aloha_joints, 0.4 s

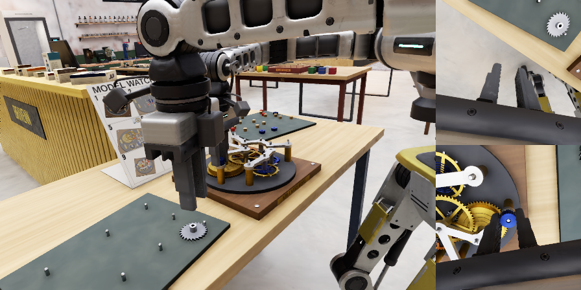R joints 90 9 -93 68 -88 87 97, 513 -14 95, 0 0 -100, 62 78 0, 21. L joints 109 37 -112 70 -72 86 5, 548 265 167, 0 0 -100, -40 -92 0, 22. Torso joints 424. Base. Camera 506 600 363, 1 -93 -36, -100 1 -7
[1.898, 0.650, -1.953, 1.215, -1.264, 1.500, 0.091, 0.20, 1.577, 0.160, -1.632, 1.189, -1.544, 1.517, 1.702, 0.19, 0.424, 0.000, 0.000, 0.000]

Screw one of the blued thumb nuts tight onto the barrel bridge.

[1.898, 0.650, -1.953, 1.215, -1.264, 1.500, 0.091, 0.20, 1.578, 0.160, -1.634, 1.190, -1.543, 1.515, 2.324, 0.00, 0.424, 0.000, 0.000, 0.000]
